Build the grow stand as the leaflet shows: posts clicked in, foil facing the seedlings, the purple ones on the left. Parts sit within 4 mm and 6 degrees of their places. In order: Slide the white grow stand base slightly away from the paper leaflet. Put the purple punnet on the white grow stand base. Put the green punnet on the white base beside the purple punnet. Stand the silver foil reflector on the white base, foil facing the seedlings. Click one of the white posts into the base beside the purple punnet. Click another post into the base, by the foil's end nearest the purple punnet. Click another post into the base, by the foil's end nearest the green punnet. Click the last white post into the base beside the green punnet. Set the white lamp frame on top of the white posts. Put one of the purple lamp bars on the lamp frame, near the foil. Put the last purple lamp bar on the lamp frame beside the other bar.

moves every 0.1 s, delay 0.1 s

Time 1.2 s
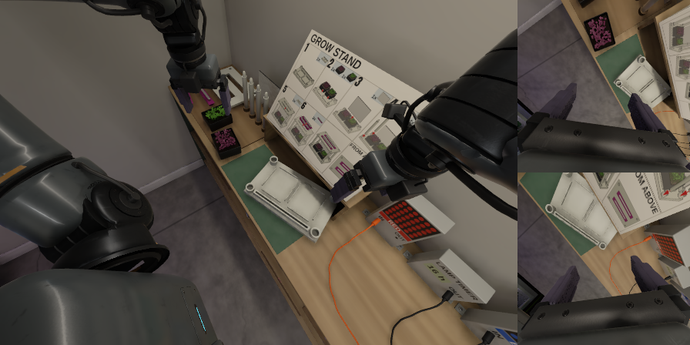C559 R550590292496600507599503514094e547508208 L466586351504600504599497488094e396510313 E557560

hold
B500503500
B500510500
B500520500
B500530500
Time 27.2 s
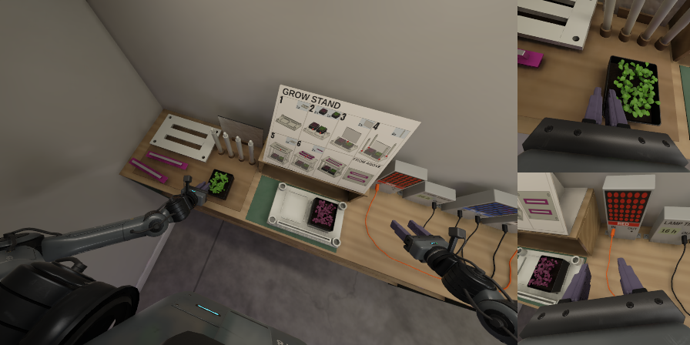C568 R621666274499571571600500501050e625572164 L436703318520573565595500470010e359615246 E520569

L500500500500500500497
hold
hold
hold
L501492500
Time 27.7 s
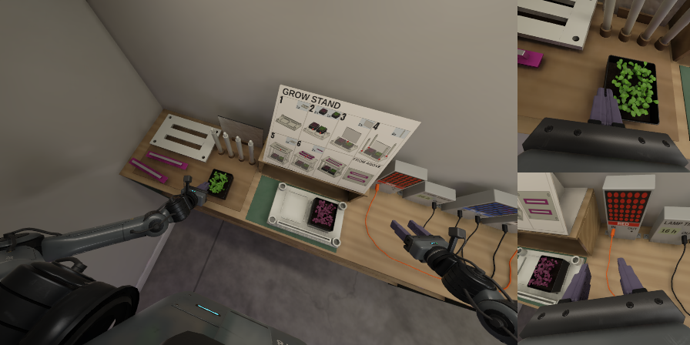C568 R621666274499571571600500501050e625572164 L436703318520573565595500470002e359615246 E520569

L505484500500500500504
L517484499
L531487496500501500500
L543489493500502499500
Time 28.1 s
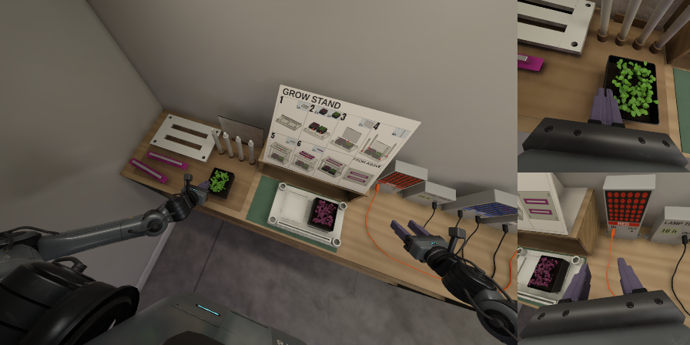C568 R621667274499571571600500501050e625572164 L442698318520573565595501470002e361618247 E520569

L549489494501502499500
L552490493501502499500
L552491492500502499500
L551490492
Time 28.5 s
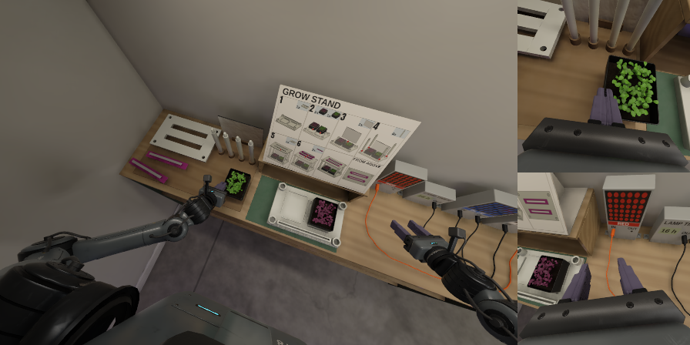C568 R621666274499571571600500501050e625572164 L464693315522573564594500467003e375633245 E520569

L552490491500502499500e545529507
L552491489e545521524
L550492488e547515537
L550492486e553511540
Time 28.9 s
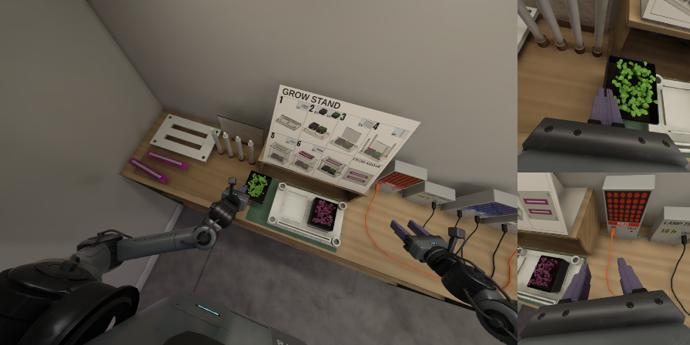C569 R626666265501571571600500499050e628571155 L492689304525573563593500463003e400643250 E520569

L550494483500500500500e558508537
L548497481e564502536
L546501479500499499500e562499527
L542508479e552503502
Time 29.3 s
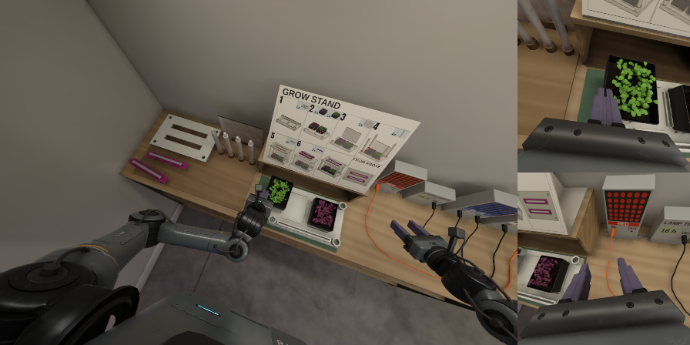C569 R626666265501571571600500499050e628571155 L514687296525573564593500463003e427645265 E520569

L537514479499498499500e541508480
L526516481499498500500e530509474
L516515486500498500500e518506480
L507509492e507502490
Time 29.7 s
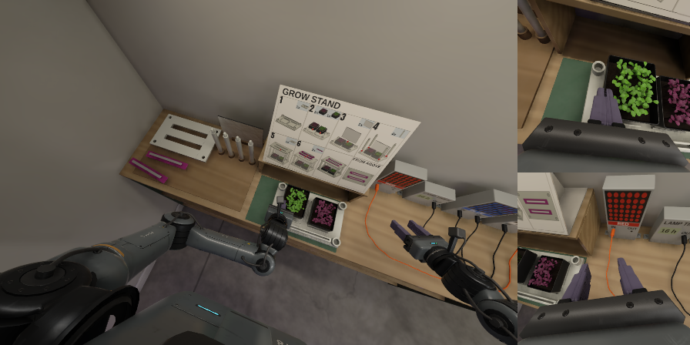C569 R626666265501571571600500499050e628571155 L529693288523573564594500467003e441648256 E520569

L502502497
hold
hold
L500505500500500499490
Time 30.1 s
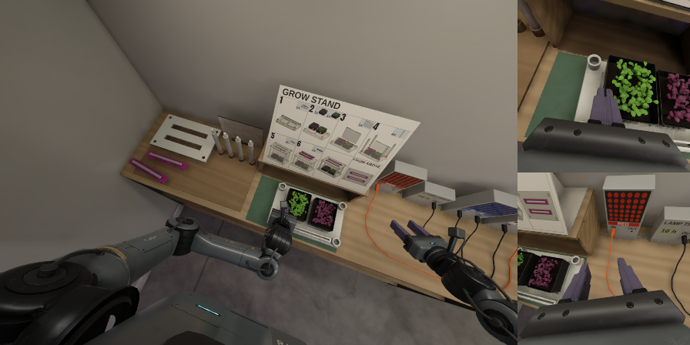C569 R626666265500571571600500499050e628571155 L530695286523573564594500467003e441649255 E520569

L500510500
L500511500
L501509500500501500510
L500505500
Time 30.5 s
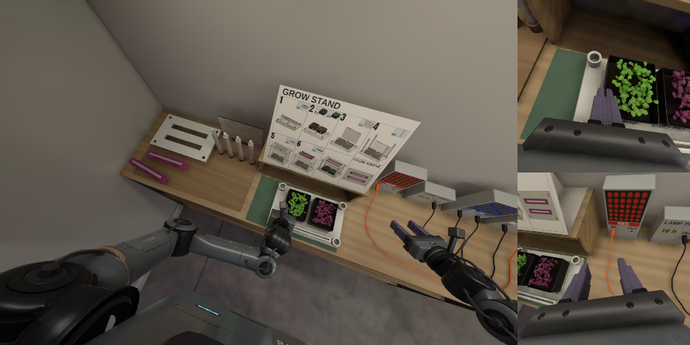C569 R626666265500571571600500499050e628571155 L530699286523573564594499467002e439649254 E520569

hold
hold
hold
hold
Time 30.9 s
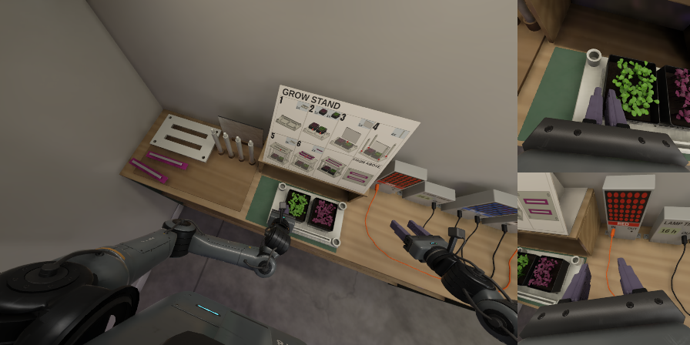C569 R626666265500571571600500499050e628571155 L530700286523573564594499466013e439649254 E520569

hold
hold
Le502497509
L501499500e504491525
Le506486534
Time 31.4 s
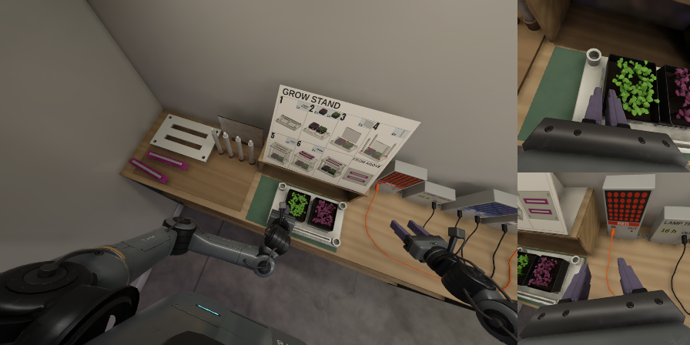C569 R626666265500571571600500499050e628571155 L530700286524573564594499466013e440647259 E520569

L500500501e506484534
Le505484532
Le504484529
Le502484525
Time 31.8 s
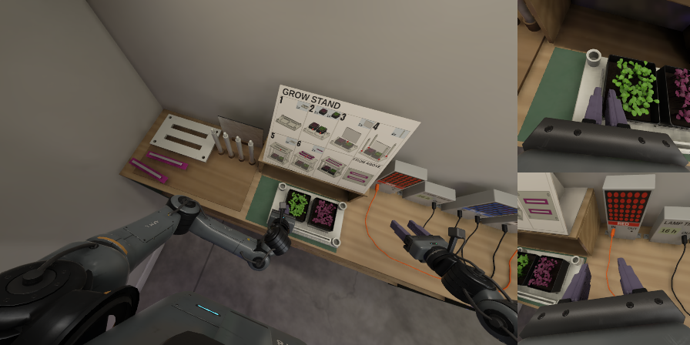C569 R626666265500571571600500499050e628571155 L530700286524573564594499466013e442640273 E520569

Le500485521
Le498487517
Le497489515
Le497490513
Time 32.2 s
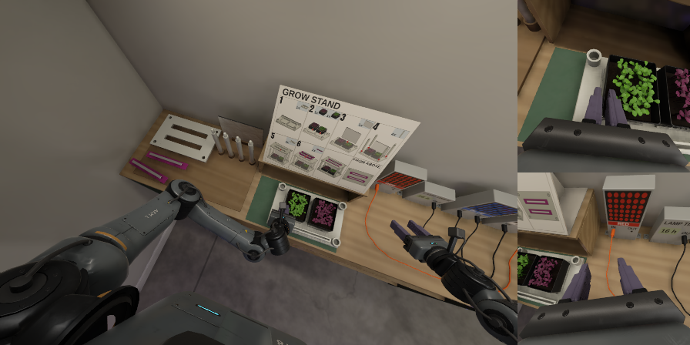C569 R626666265500571571600500499050e628571155 L530700286523573564594499466013e443634282 E520569

Le496491511
Le496492510
L500500500e496493509
Le497494507
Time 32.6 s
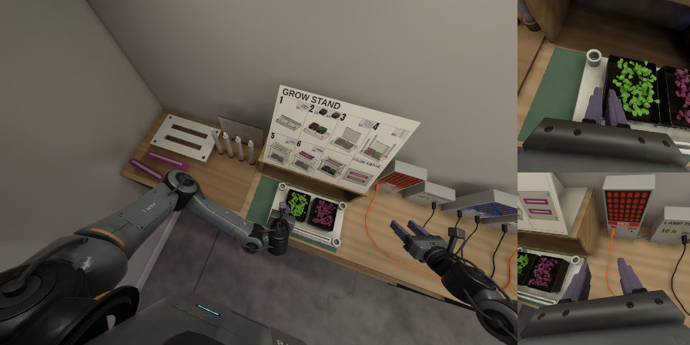C569 R626666265500571571600500499050e628571155 L530700286523573564594499466013e442630287 E520569

Le498494506
hold
L499494498e498495505
L498485495
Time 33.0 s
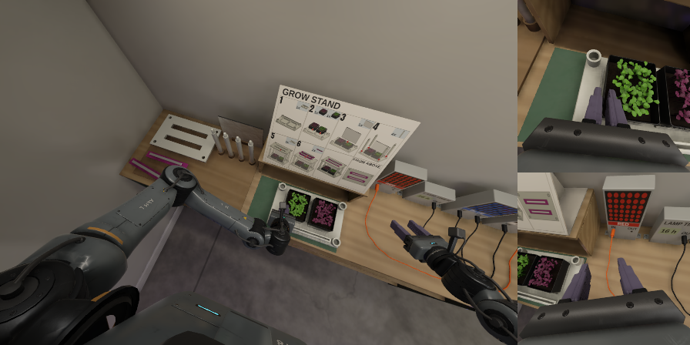C569 R626666265500571571600500499050e628571155 L530699286523573564594499466013e441627289 E520569

L495480501499498500500
L490483509498496501500
L482483521498493501500
L475479532497490501500
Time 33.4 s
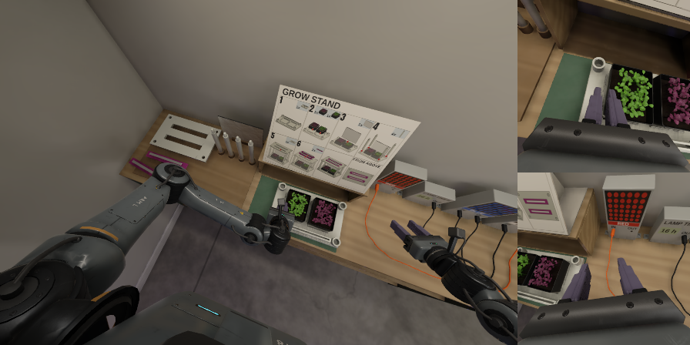C569 R626666265500571571600500499050e628571155 L525691290519575564596499472013e434627290 E520569

L470476537497487501500
L467476538498486501511
L467475537499486500500
L467474537500485500500
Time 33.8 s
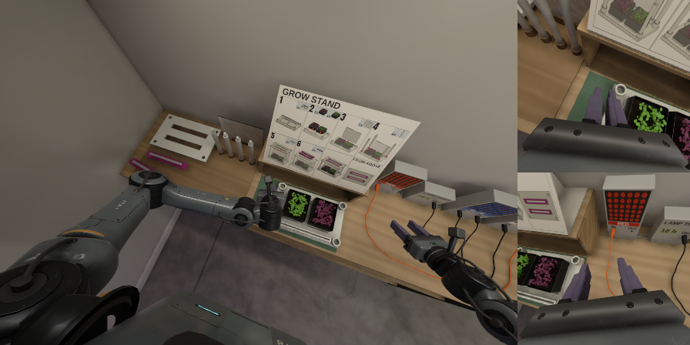C569 R626666265500571571600500499050e628571155 L511679307505577563600499493013e419630285 E520569

L467474537500485501500
L468475538500485500500
L468475539500484500500
L469475540500483501500
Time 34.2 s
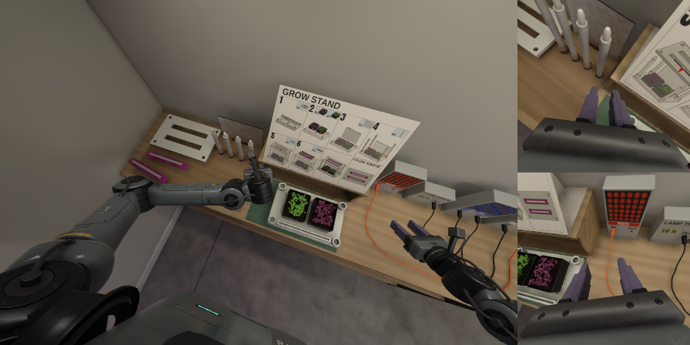C569 R626666265500571571600500499050e628571155 L496668324490578562599500517024e412631282 E520569

L471477541501483501500
L473478542501483500500
L474481543500482500500
L476485544499482500500
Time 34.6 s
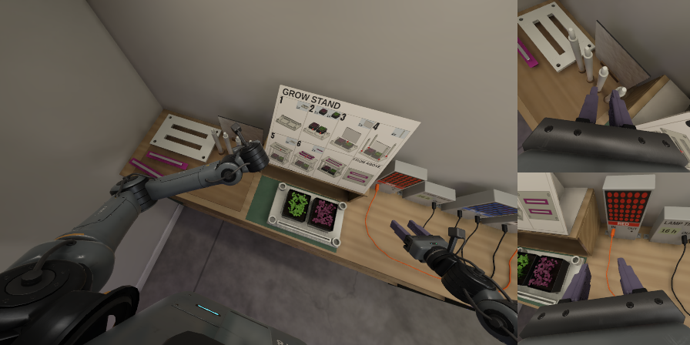C569 R626666265500571571600500499050e628571155 L484659343473578557591500542024e414630283 E520569

L479491543499481499500
L479498540499481499500
L480503537499481499500
L480507534499481499500
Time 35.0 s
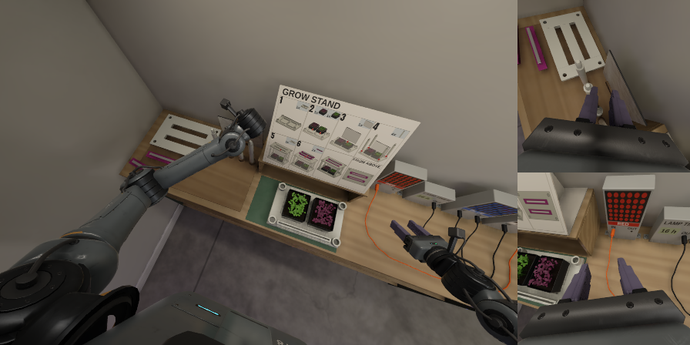C569 R626666265500571571600500499050e628571155 L474657361459580545574500567024e422628288 E520569

L482510531499482499500
L485512529500482499500
L490513527501481500500
L495513524501481501500
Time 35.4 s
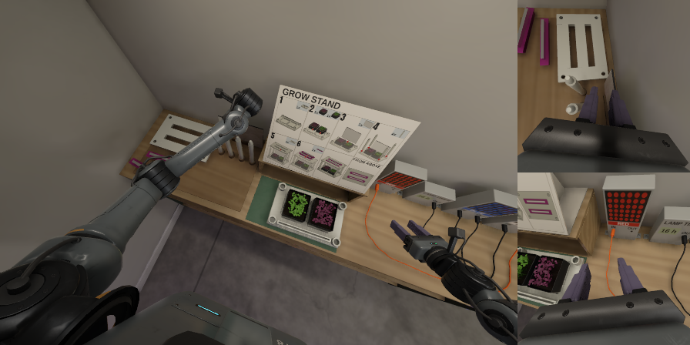C569 R626666265500571571600500499050e628571155 L467662374449581530551500586024e433623293 E520569

L500512519501485502500
L503509513502489502500
L503505507502493501500
hold
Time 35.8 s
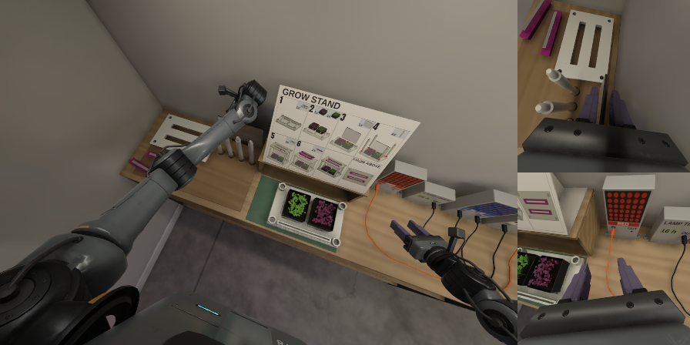C569 R626666265501571571600500499050e628571155 L467666381442579521534500594024e445617297 E520569

hold
L500500500500500501500
hold
L501500500
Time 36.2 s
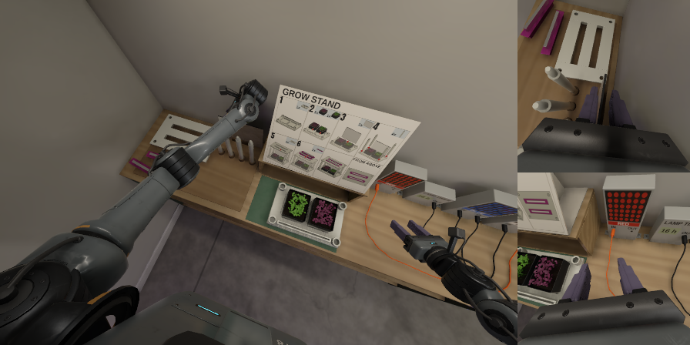C569 R626666265500571571600500499050e628571155 L468666381442579521534500594024e446617297 E520569

hold
L498506501
L494515502
L493520501
